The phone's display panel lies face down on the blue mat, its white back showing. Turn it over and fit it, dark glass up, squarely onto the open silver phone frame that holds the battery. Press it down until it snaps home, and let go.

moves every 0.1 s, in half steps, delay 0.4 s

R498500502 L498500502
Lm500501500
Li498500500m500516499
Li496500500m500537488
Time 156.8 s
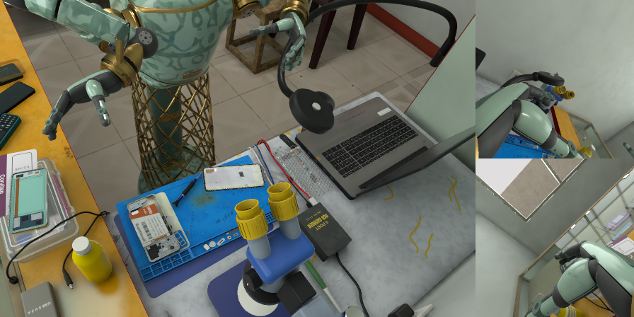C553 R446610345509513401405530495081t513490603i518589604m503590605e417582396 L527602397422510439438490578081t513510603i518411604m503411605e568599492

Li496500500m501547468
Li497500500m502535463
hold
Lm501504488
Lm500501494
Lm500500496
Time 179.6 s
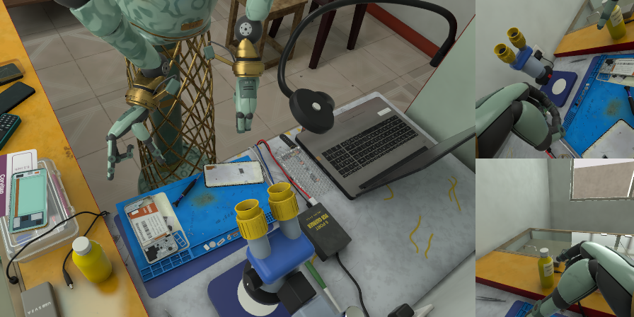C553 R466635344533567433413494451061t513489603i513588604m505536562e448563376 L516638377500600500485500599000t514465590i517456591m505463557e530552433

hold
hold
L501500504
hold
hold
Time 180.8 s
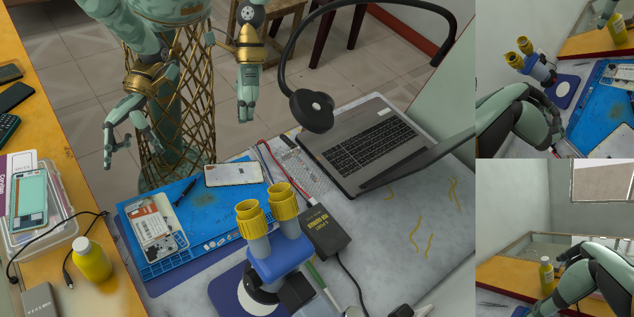C553 R466629345533567433413494451061t513489603i513588604m505536562e448557375 L517632377500600500485500599001t514470595i516447600m505465564e531546432

Lm500485499
Li500498499
hold
hold
hold
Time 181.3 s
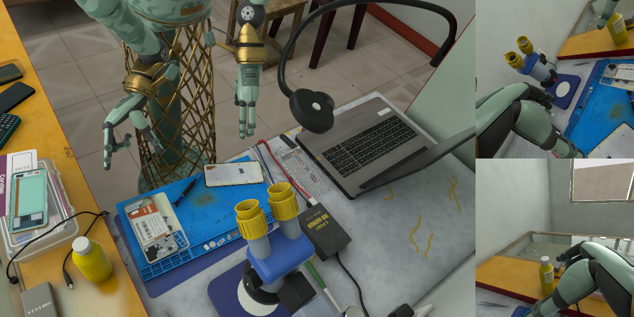C553 R466629344533567433413494451061t513489603i513588604m505536562e448557375 L516632377500600500485500599081t513510603i518410604m503414605e531546432

Lt500499500
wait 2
L497504508497494506500t500498501i500503501m500502500
L494508513496486513500t500496502i500505502m500505501
L492512515494478517500m500504500
L488516516492474519500t500495501i500505501m500504500
L486516514491472521500t500496501i500502501m500499500
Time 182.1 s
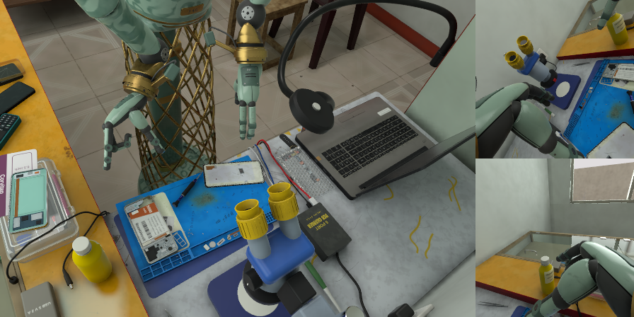C553 R466629344533567433413494451061t513489603i513588604m505536562e448557375 L516632377498600499483501599081t513510603i518411604m503411605e532547432

L483516512491472523500t500492501i500504500m500501500
L483516510493472523500t500496500m500505500
L481516509493474523500m500505500
L481518507491474523500t500499499i500502499m500505500
L481520507493472523500t500498499i500503499m500505500
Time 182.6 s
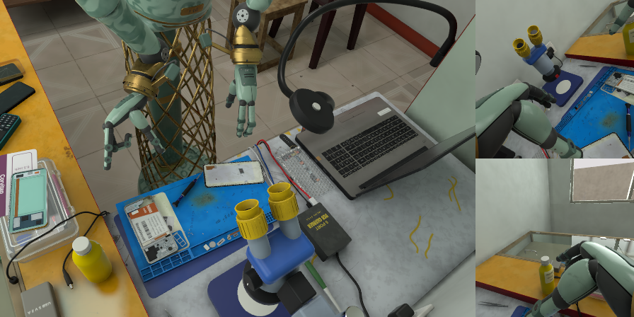C553 R466629345533567433413494451061t513489603i513588604m505536562e448557375 L513636379482598491462502593075t513504605i518417606m503415605e540554432

L480520505493472523500t500497500i500503500m500505500
L478518503493474523500t500496500i500505500m500505500
L478520501493474523500t500498500i500502500m500501500
L476520501493474523500t500496500i500503500m500501500
L476522501493474525500t500498500i500503500m500503500
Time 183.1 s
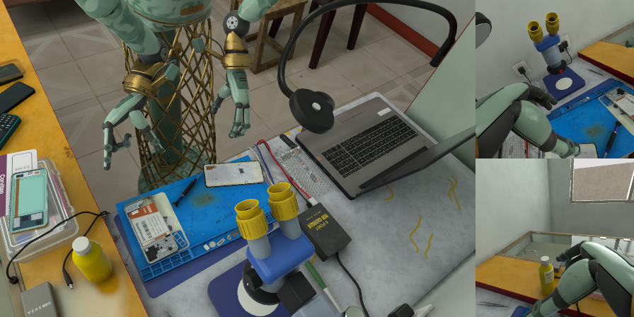C553 R466629344533567433413494451061t513489603i513588604m505536562e448557375 L507640380466591477439497580063t513498605i518422605m503423605e543565430

L478522499493474525500t500496500i500505500m500505500
L477522497495474525500t500496500i500505500m500505500
L478524499495476525500t500496500i500505500m500505500
L478524499493476525500t500496500i500505500m500505500
L478524499493474525500t500496500i500505500m500505500
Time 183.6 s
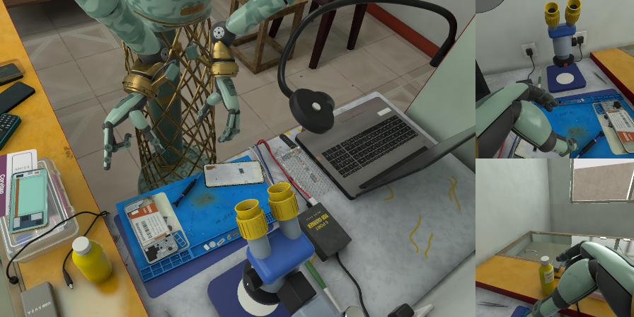C553 R466629344533567433413494451061t513489603i513588604m505536562e448557375 L500646378454580461423486563055t513494605i517427605m503427605e542578429

L478524499495474525500t500496500i500505500m500505500
L478524499495476525500t500496500i500505500m500505500
L480526499493476525500t500496500i500505500m500505500
L482526500493476525500t500496500i500505500m500505500
L482526502496476527500t500496500i500504500m500505500
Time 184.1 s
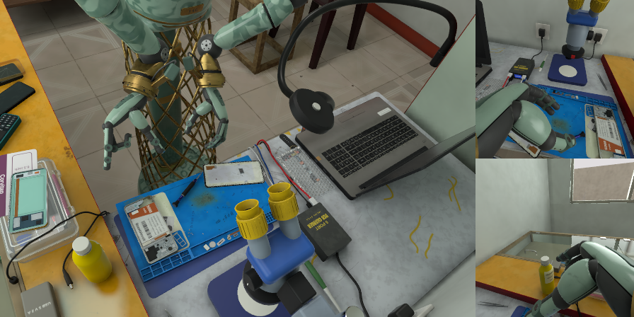C553 R466629344533567433413494451061t513489603i513588604m505536562e448557375 L493652376448566445415469544041t513488605i517435605m503435605e537590429

L484528502496476527500t500495500i500503500
L486528504496476527500t500495500
R503502504500498500500 L487528506496476527500t500498500i500502500
R517514506500492502500 L489528508494478527500t500494499i500505499m500502499
R531530508501482504500 L491530511494478527500t500498500i501500500m499500500
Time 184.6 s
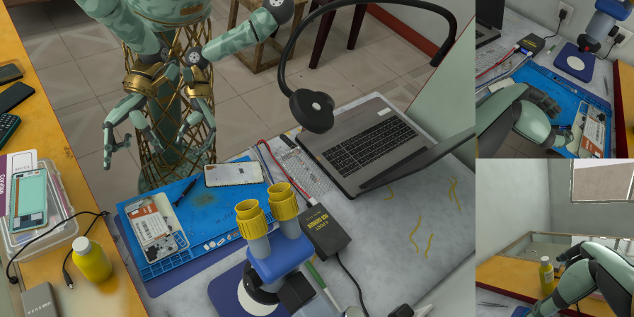C553 R466629344533567433413494451061t513489603i513588604m505536562e448557375 L487660375449548429418448524027t513482605i517443605m504443605e532602432

R548544512501474504500 L494530515496478527500i500499500m500499500
R557552517501468504500 L498530514496478527500m500499500
R558556523503464506500 L500532518496478529500i500499500
R554554527505464505500 L503532522496478529500
R553550531505466505500 L506532527496478527500
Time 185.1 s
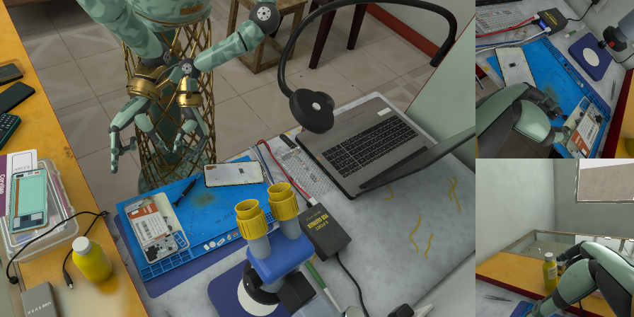C553 R471634345538567437418492443061t513489603i513588604m505536562e454563375 L484667376455533417428431512020t513477604i518445605m503444605e526612438

R551548535503466506500 L510532531496478527500
R550546540503464506500 L515532534496478529500
R548546542505464505500 L519534538496478529500
R548546542507466505500 L524534543496478529500
R546546544507466505500 L529534549496478529500
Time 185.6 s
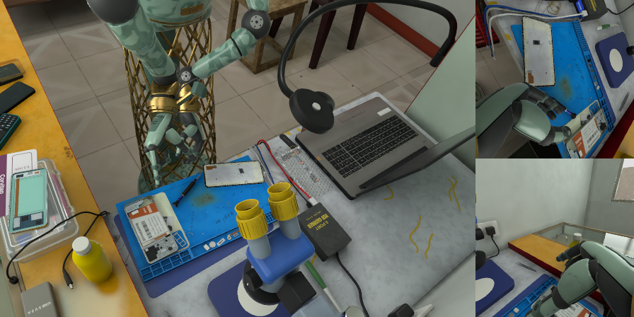C553 R487649352552571453441491420061t513489603i513588604m505536562e464574378 L485675380467518407448415502022t513478605i518444605m503443605e524619446

R546544544505466505500 L534536554494480529500
R544544544505466505500 L540536559494480529500
R545544546505464507500 L545536567496478529500e523516553
R545544546507466507500 L548534570496480529500
R544546544507466507500 L543528561495484523500
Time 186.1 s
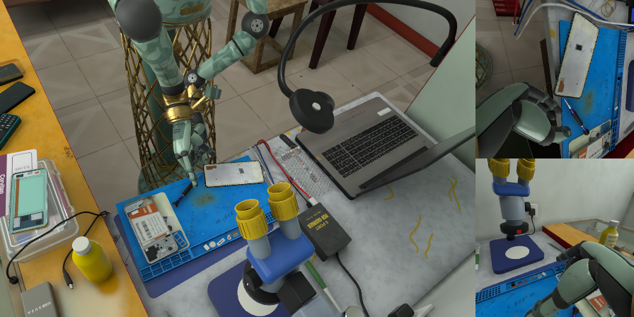C553 R500662364560576475471492405061t513489603i513588604m505536562e471584383 L492684391483507402473404498022t513478605i518444605m503443605e526625456

R542546541507468507500 L532522546496488517500
R533538532507474505500 L518512526499492508500
R523528523504480503500
R512514513502488502500
L498500500500500500500
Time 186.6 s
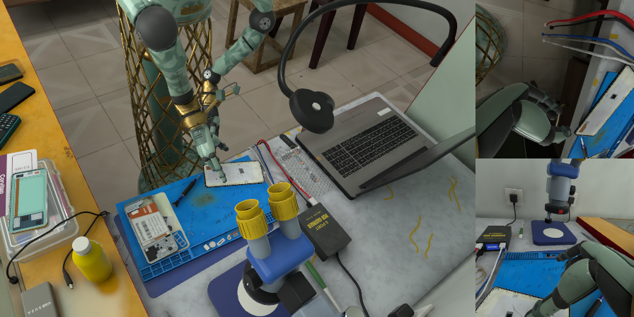C553 R514676378559581502506497400061t513489603i513588604m505536562e475592389 L505693409501500400499400500022t513478605i518444605m503443605e532628468

L498500500
hold
hold
hold
L498500500
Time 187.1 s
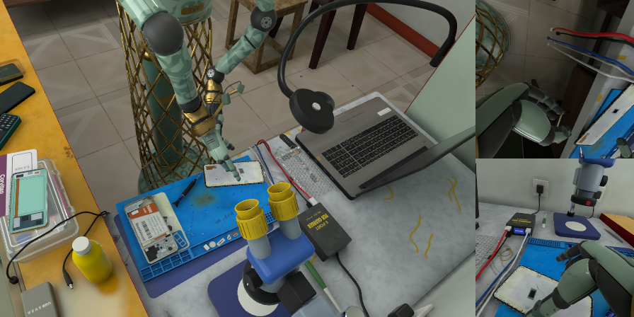C553 R518680381557582509516500401061t513489603i513588604m505536562e476595391 L506694410502500400500400500022t513478605i518444605m503443605e532628469

L498500498
hold
R498500502
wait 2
R498520502
R498538502
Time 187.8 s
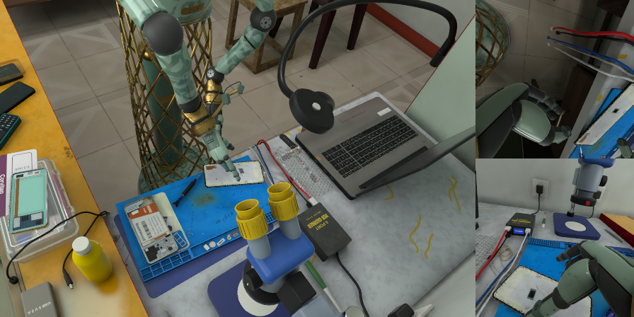C553 R518680381557582509516500401061t513489603i513588604m505536562e476595391 L506694410502500400500400500022t513478605i518444605m503443605e532628469

R498542500
R498538502500502500500t500501500i500499500
R498528502t500505502i500495502
R498520502t500502501i500499500
hold
hold
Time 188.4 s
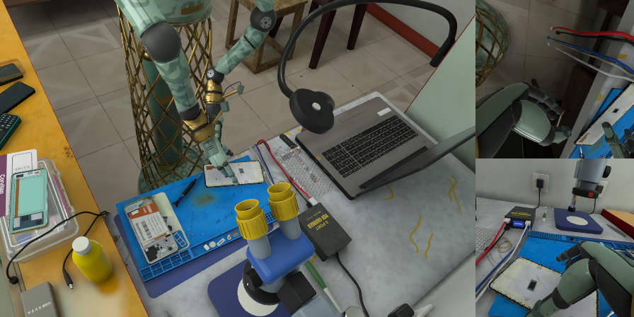C553 R517689381557582509516500401060t513489603i513587604m505536562e474603395 L506694410502500400500400500022t513478605i518444605m503443605e532628469

hold
R500500500t500502500i500496501
Rt500506501i500491502m500500499
Rt500504501i500496501m500500501
hold
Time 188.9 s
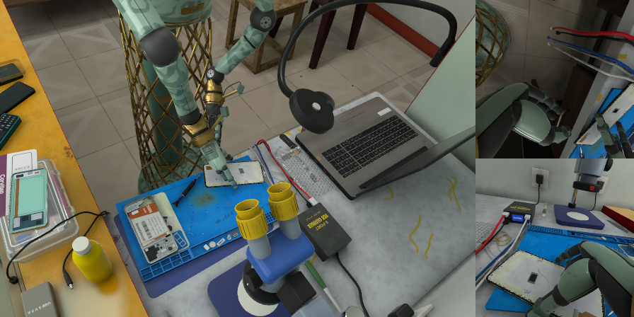C553 R518691382557582509515500401057t513491604i513586604m505536562e473606396 L506694410502500400500400500022t513478605i518444605m503443605e531628469

Rt500502500
R498500502t500504501i500494501m500500499
Rt500509502i500488502m500500497
Rt500511502i500486501
Rt499505501i499493501m500500497
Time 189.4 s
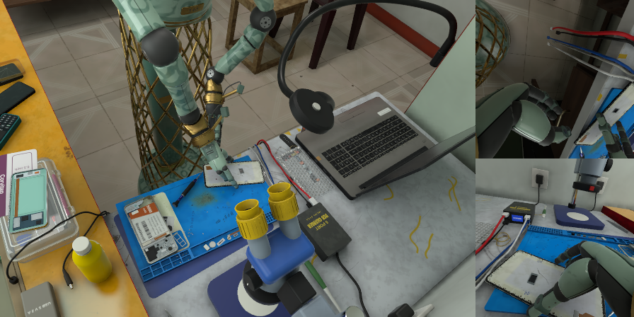C553 R518691381557582508515500401052t513495605i513583605m505536563e473606396 L506694410502500400500400500022t513478605i518444605m503443605e531628469

Rm500500497
Ri499496500
R499502504500512500500m500500498
R497502508502524500500
R495502511502530500500
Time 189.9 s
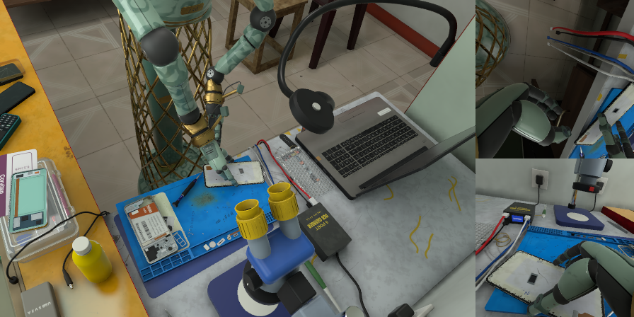C553 R517691382557582508515499401046t514498606i513578606m505536559e473606396 L505694410502500400500400500022t513478605i518444605m503443605e531628469

R495502511500532500500
R496502513500532500500t500505500i499495500
R494502513502534500500t501506501i499493501
R496502513502534500500t501507501i499492501m500501499e498516518
R495502511500534502500t502509501i499490500m500501498e497518521
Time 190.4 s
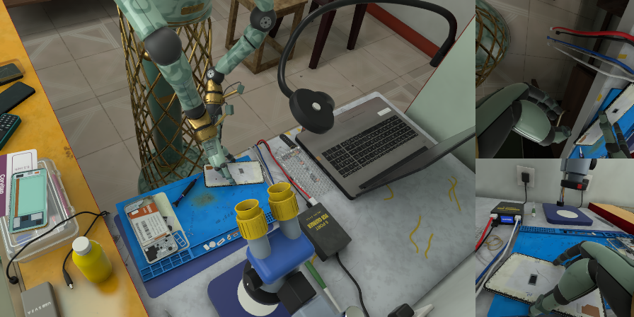C553 R517691383558582495492499400045t512499606i514577606m505536557e475607399 L506694410502500400500400500022t513478605i518444605m503443605e532628468

R493502509500532502500t502510501i499489500
R495502509500528500500t501508501i499492500
R499502506500518500500t500503501i500498501m500500501
R498502502t499500500i500500501
Rt500499500i500501500
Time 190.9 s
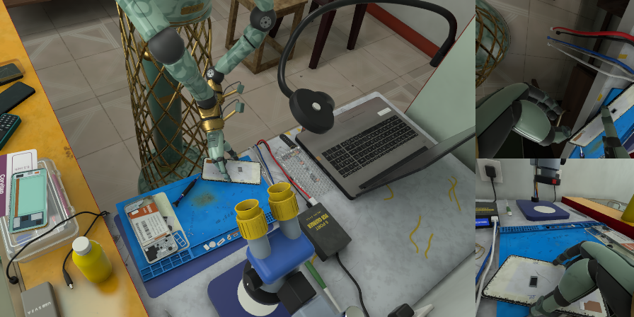C553 R516691385554582481466500406045t512499605i514576606m505537555e475611404 L505694410502500400500400500022t513478605i518444605m503443605e532628469

Rt500498500i500503500
Rt500497500
Ri499503500
hold
R496498499t500497499i499508498m500500501
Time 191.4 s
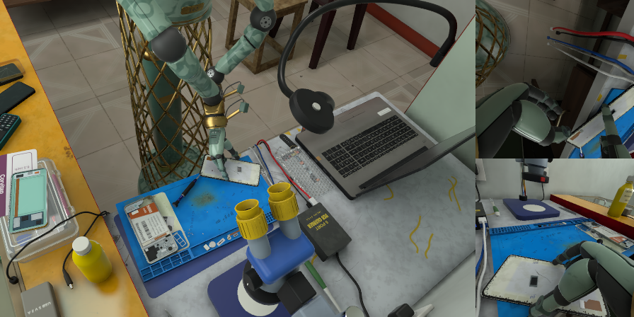C553 R516691385552582477460500409048t511497605i515578607m505537556e476612406 L506694410502500400500400500022t513478605i518444605m503443605e532628468

R496480497t501495499i498511497m500499503
R491458493t501495499i497512496m500499504e496470456
R473452477i498506498m500499504
R452458456i499501499m500500503
R436466442t500499500
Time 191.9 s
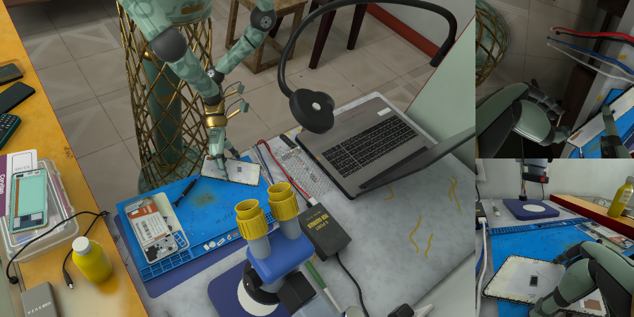C553 R516689385552582477459500409055t512493604i515585605m505537557e476610405 L506694410502500400500400500022t513478605i518444605m503443605e532628468

R431470439e466454442
R442476447m500500501
R456484461
R477492481
R494496497
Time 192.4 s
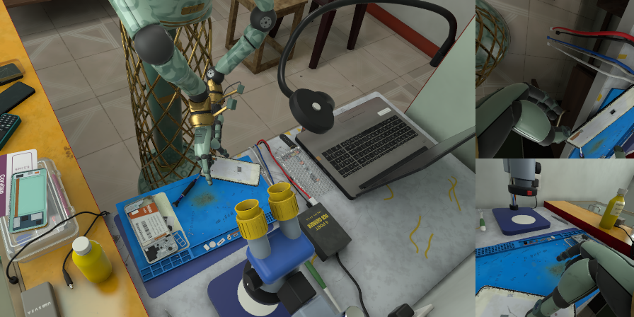C553 R503679373552582477459500409060t512490603i513589604m505537562e469598387 L506694410502500400500400500022t513478605i518444605m503443605e531628469

hold
hold
hold
hold
hold
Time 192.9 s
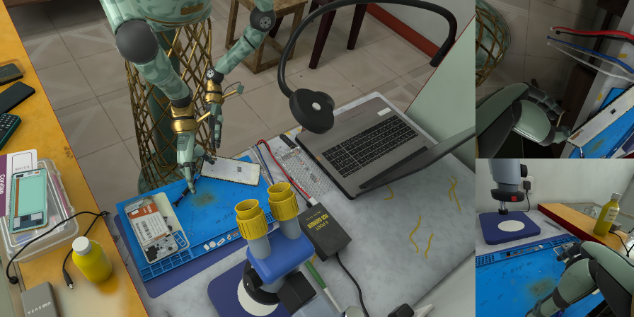C553 R498676367552582477459500409060t512490603i513589603m505536562e466595383 L505694410502500400500400500022t513478605i518444605m503443605e531628469

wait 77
R491496495 L489500477
R482492488 L480498454
R475490481 L481498448
R473490477 L487500451t500498500i500502500m500503500
R478490483 L494500456t500491498i500504499m500502500
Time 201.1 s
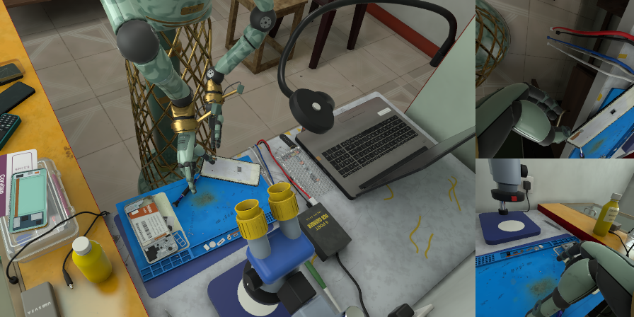C553 R498676367552582477459500409060t512490603i513589603m505536562e465594383 L505694409502500400500400500022t513478605i518444605m503443605e530628467

R484492488 L499498466t500498500i500502500m500502500
R491496495 L502498482t500490497i500505498m500502499
Lt500502500i500498500m500499500
Lt500503501i500499501m500500501
R501498504 Lt500501502i500500502m500503501
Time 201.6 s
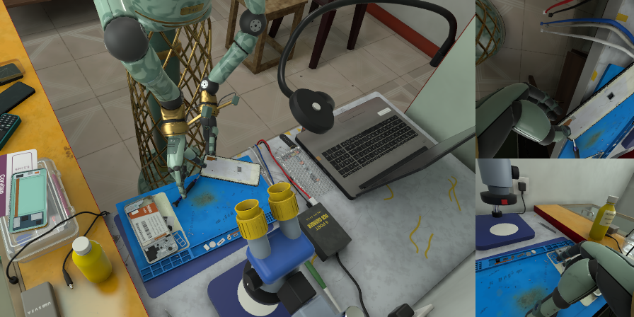C553 R492674362552582477459500409060t512490603i513589603m505536562e461591379 L502694395502500400500400500015t513473604i518446605m503445605e523627460

Li500503501
Lt500495500i500506500m500506500
Lt500494500i500507500m500506500
Lt499494500i500506500m500506500
Lt500495500i500507500m500506500
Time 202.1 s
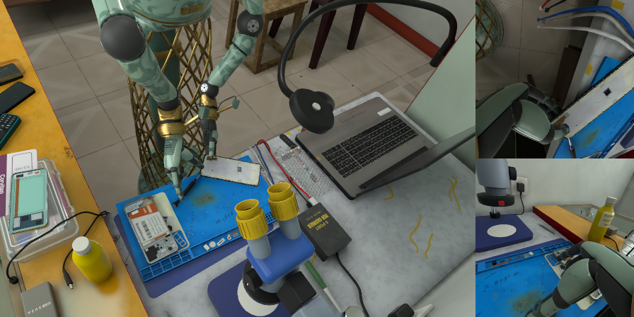C553 R491674362552582477459500409060t512490603i513589603m505536562e461591379 L502694394502500400500400500014t513473605i518447606m503447606e522627459

Lt500498499i500504499m500501499
L502498502499500492500t501487494i499509496m500504497
L503496504498500486500t503475487i498516492m501507495
L507496505498500482500t504468481i498520488m501510494
L511498507496500482500t504470483i498521488m501509495
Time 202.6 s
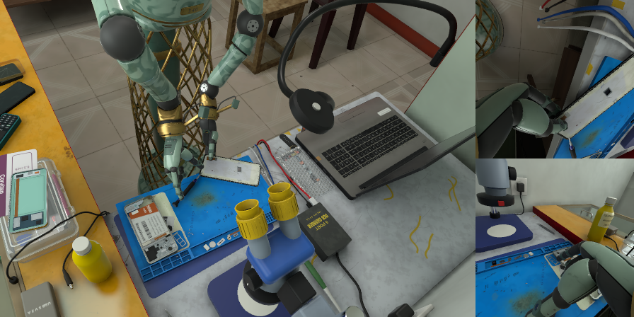C553 R491674361552582477459500409060t512490603i513589603m505536562e461591379 L502694394502500400500400500000t513467605i518455606m503454606e522627459

L515498508496500486500m500510495
L517496510499500490500
L515492508499500490500
L511484507499500490500
L504476503496500488500
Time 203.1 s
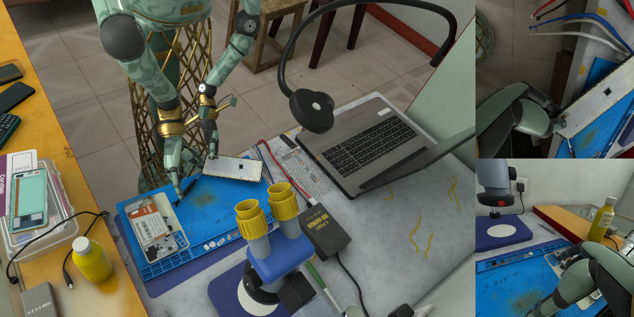C553 R491674361552582477459500409060t512490603i513589603m505536562e461591379 L504693394502498400487401502000t513465604i518456605m505455604e520627460

L500470502496500488500
L498468502496500488500
L500470502499500490500
L500482502
hold
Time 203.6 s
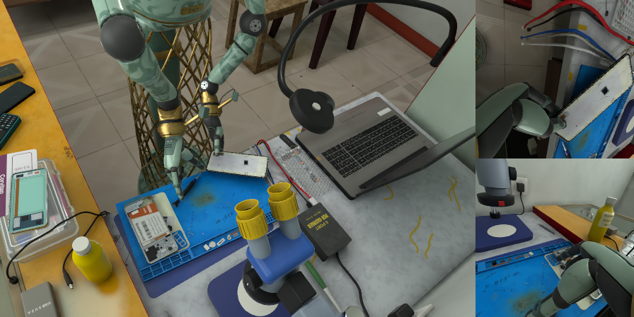C553 R491674362552582477459500409060t512490603i513589603m505536562e461591379 L506689395501496400477403504000t513465604i517455605m503456604e526627461

L501498504498500500500
hold
hold
hold
L500500502
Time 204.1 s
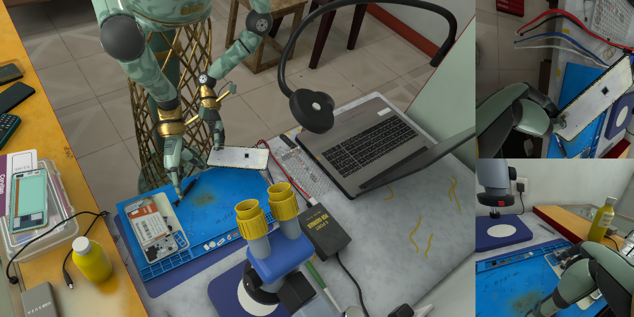C553 R491674361552582477459500409060t512490603i513589603m505536562e461591379 L506684396501495400471404504000t513465604i517455605m503456604e528627461

hold
hold
hold
hold
hold
hold
L500500502
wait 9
Lt503471483m501508496
hold
hold
Le497504508
Le496506517
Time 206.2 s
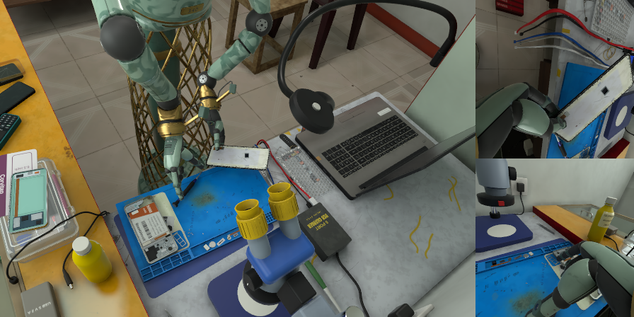C553 R491674362552582477459500409060t512490603i513589603m505536562e461591379 L506684396501495400472404504000t513465604i517455605m503456604e528627461

hold
R492494501502498500500 L500494500499502492500e495504507
R482488498506496503500 L497488492500502482500e490502499
R471484494509494505500 L494484489500504474500
R466480490509492505500 L494482485500506468500
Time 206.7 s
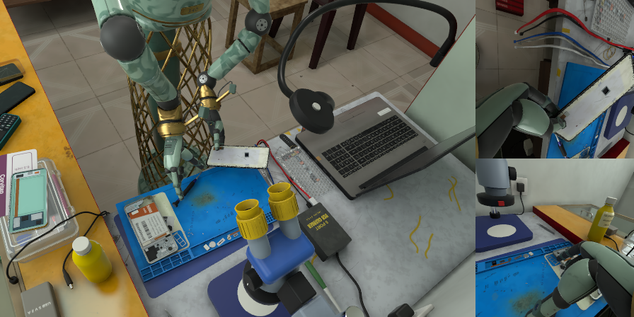C553 R491674362552582477459500409060t512490603i513589603m505536562e461591379 L506684396501495400472404504000t513465604i517455605m504455605e528628463

R466478488509490507500 L496482484499506466500
R468476488511490507500 L498482488499504464500
R470474488511490507500 L501482492499506464500
R474474485511492507500 L503484492499506466500
R478474485511492507500 L505486493499506466500
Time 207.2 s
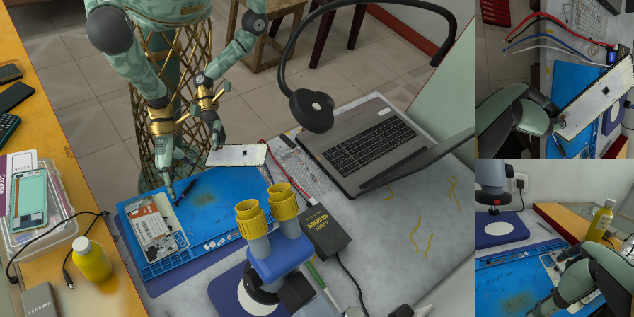C553 R484670360551585485464505407060t512490603i513589603m505536562e455582375 L505681392496496400452413506000t513465604i517455605m504455605e524628461

R479472483511490507500 L505486493501506466500
R481472480511490505500 L505486495501506466500
R483472480511492505500 L505488495501506466500
R485472482509492507500 L506490497501506466500
R489472481509492507500 L510490499501506464500
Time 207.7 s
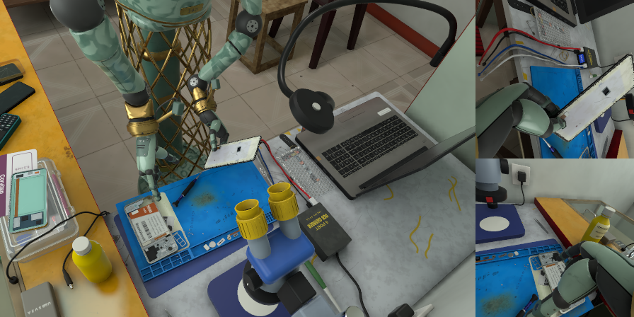C553 R477663355546589499472513405060t512490603i513589603m505536562e447570373 L505677389489499401426433509000t513465604i517455605m504455605e521627458

R496474482511490507500 L510490499501506464500
R498474482511490507500 L510490499501506466500
R500474484511492507500 L510492499501506466500
R502476486511492507500 L512492498501506466500
R504476487509490507500 L512492498501506466500e495502505
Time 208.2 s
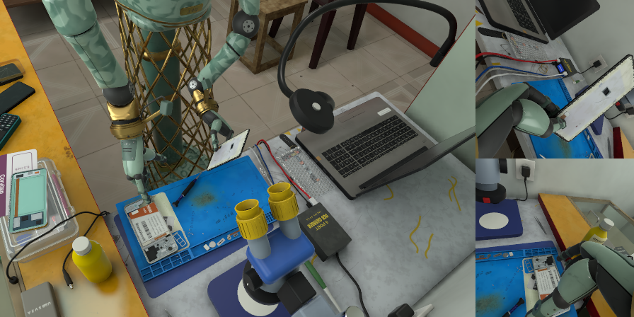C553 R473656349541591512479522405060t512490603i513589603m505536562e444559374 L507674387484505401408462513000t513465604i517455605m504455605e519626456

R507478489509490507500 L510492499501506466500e493504509
R511480490511490505500 L510494501503506465500
R515480494511490505500 L512494498503506465500
R520482495511492507500 L512492496503506465500
R522484499511492507500 L510492497503506465500t504472484m500510495
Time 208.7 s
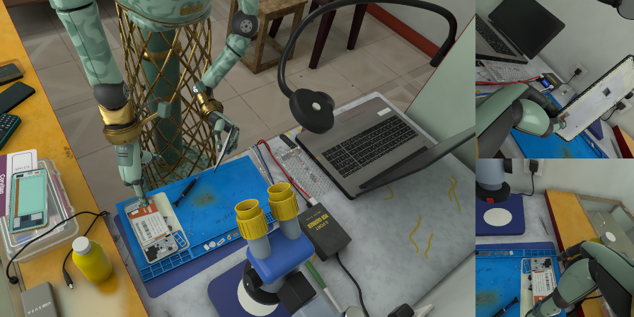C553 R473649345533591525486531406060t512490603i513589603m505536562e448553377 L509672386482513403402493518000t513465604i517455605m504455605e518627457

R525486505511490507500 L510494497502506467500
R527486508511490507500 L509492495502506467500e496500501
R532490512511490505500 L507490495503506465500e502500500
R534492514511492505500 L507492495505506465500
R537496519511492507500 L507492491503506465500
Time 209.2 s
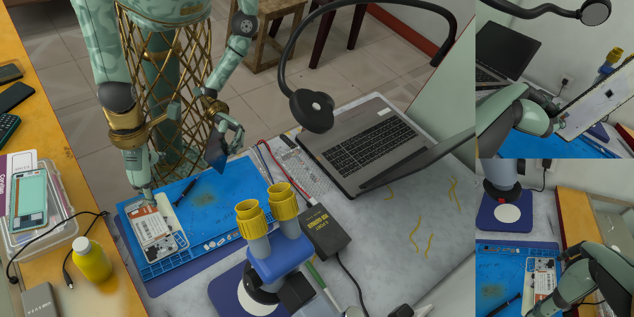C553 R477644343525589537493540409060t512490603i513589603m505536562e455552379 L512671385482523404406525524000t512465604i517456605m505455605e518626456

R542498525511490507500 L507490489503506465500
R547502532511490505500 L504488487503506465500
R549504536511492505500 L504488487504506467500
R547506536509492505500 L502488488504506469500
R541506533507492505500 L501490490502504473500t505472484m499511493
